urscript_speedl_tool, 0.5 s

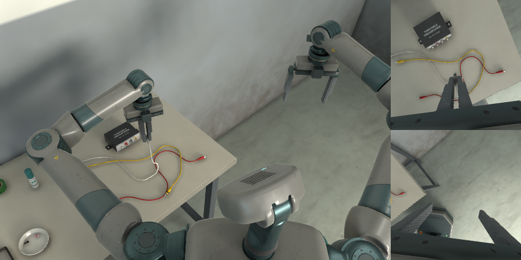R 414 827 951, 0 100 0, 100 0 -4, 128. L -154 977 883, 1 100 0, 93 -1 37, 10. Camera 1943, 2 73 69, 100 -3 0

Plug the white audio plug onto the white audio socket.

speedl(in_tool([0.000, 0.000, 0.000, 0.00, 0.00, 0.00]), a=5) # right
rq_move(0) # right
speedl(in_tool([0.051, -0.081, 0.204, 0.01, 0.00, -0.55]), a=5) # left
rq_move(255) # left
